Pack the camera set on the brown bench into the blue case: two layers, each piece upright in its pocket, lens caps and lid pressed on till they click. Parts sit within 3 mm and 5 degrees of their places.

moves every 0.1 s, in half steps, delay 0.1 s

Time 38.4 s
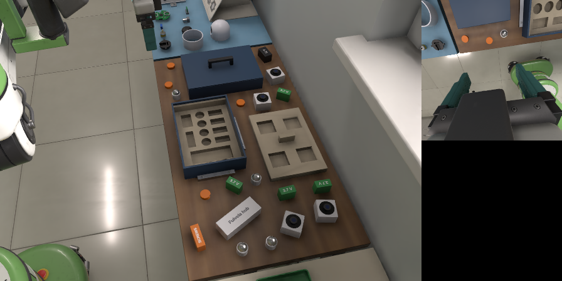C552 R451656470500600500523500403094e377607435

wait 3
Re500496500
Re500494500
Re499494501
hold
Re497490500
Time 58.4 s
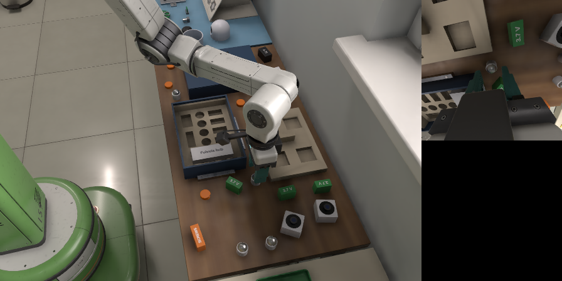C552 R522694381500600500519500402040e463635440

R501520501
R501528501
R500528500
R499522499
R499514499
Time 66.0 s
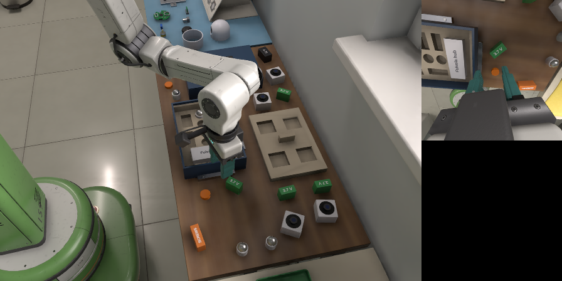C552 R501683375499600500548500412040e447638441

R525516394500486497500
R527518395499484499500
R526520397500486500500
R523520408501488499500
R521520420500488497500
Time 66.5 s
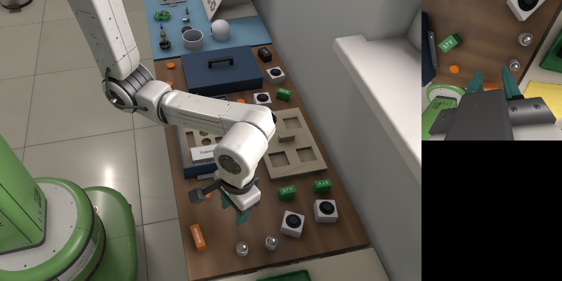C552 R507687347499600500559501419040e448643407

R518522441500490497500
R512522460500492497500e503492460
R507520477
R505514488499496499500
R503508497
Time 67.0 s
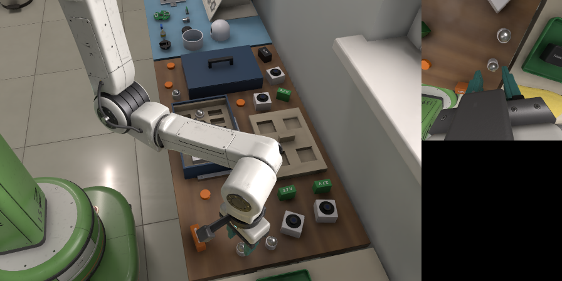C552 R510693334500600500565500424040e447641390

hold
hold
hold
R501510501
R503522503
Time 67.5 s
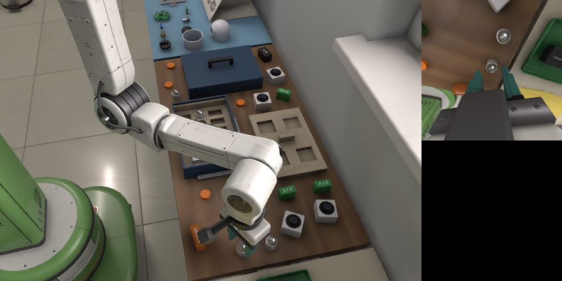C552 R511694334500600500566500425040e447641390

R501528501
R501528501
R500522500
R500514500
R500506500
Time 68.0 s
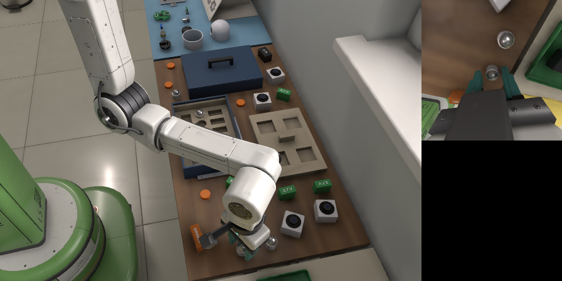C552 R511701334500600500566500425040e447641390

hold
hold
R500500500500500500460
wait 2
R500498500
hold
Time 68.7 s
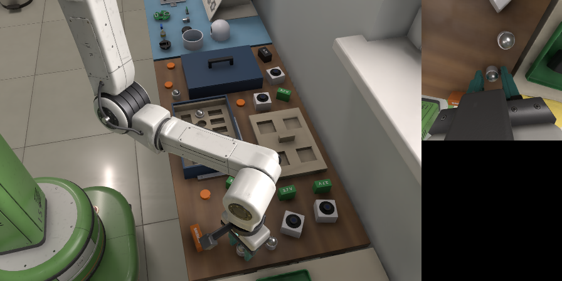C552 R511701335500600500566500425032e447641390

hold
hold
hold
R499486501
R497472506500496500500
R493460526500488500500
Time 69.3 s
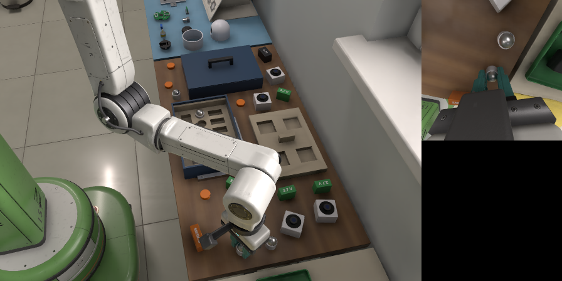C552 R511700335500600500566500425024e447641390

R487452547500480500500
R480452573500474500500
R477456592501470501500
R474460601501468501500e514502622
R474462601499468501500e506494619
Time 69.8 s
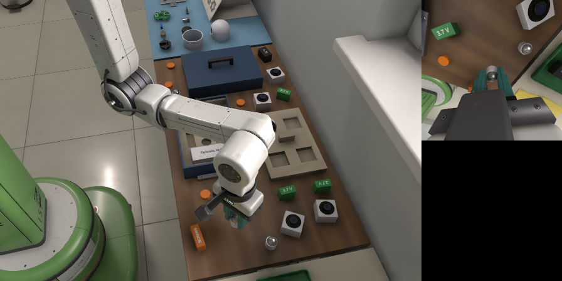C552 R507687352501600500580499441024e449643415

R472464604499468501500
R473466605500468503500
R473476605501468501500
R472486606501468501500
R470494608499468501500e466456609
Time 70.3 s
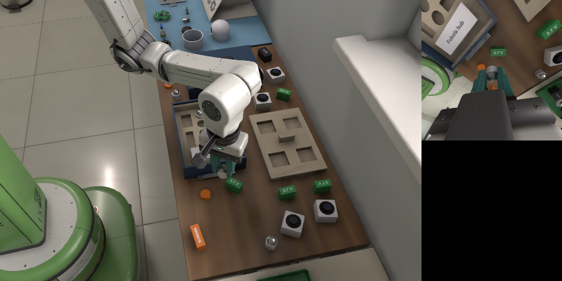C552 R500679376501600500593499464024e447639439

R470502608499468501500
R473510608500470500500
R472516606500470500500
R472520606500468500500
R473524602500468500500
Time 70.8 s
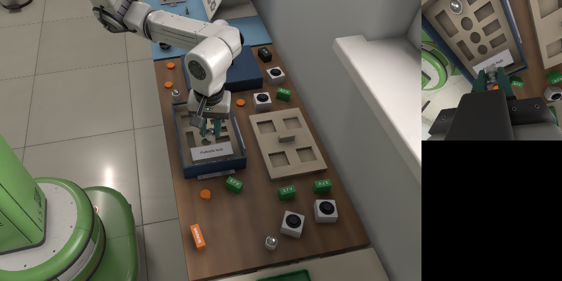C552 R493681405501600500600499491024e434627464

R475528591500472503500
R481530575500476500500
R488534549500482500500
R493538523500488500500
R498532509500494500500
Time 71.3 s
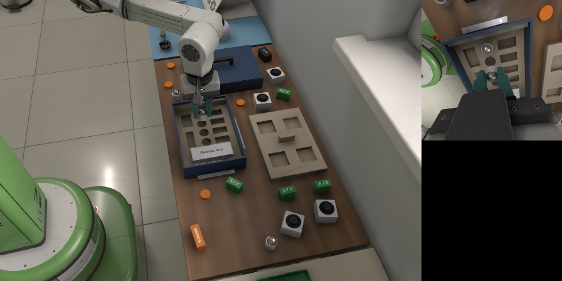C552 R487688426500600500599500516024e418618471

R500520503
hold
hold
hold
hold
R499506499500498500500
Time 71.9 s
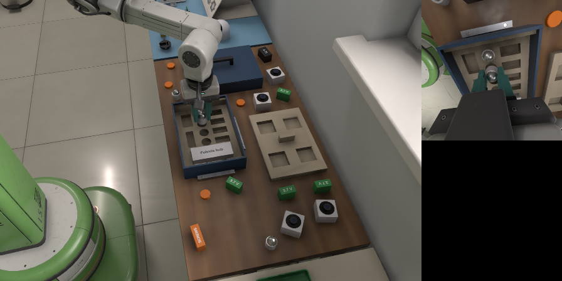C552 R487693427500600500598500518024e417618470

R499514499
R499514499
R500512500
R500514500
R500516500
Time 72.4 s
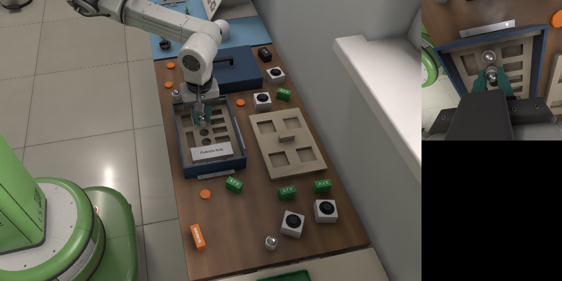C552 R487696427500600500598500519024e417619469

R500512500
R500510500
hold
hold
R499502501500500500510
